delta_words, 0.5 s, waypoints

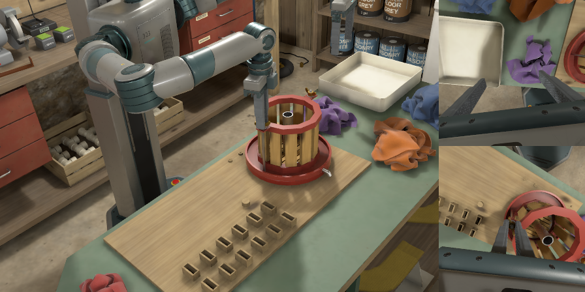R 60 753 1159, 0 100 0, 43 0 90, 16. L 369 710 1563, 0 100 0, -51 0 -86, 128. Base. Camera 967, -5 58 81, 100 9 0

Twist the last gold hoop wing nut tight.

R right 1 down 2 near 1 cw 47 close 16 L right 0 tipaway 0 B500500500
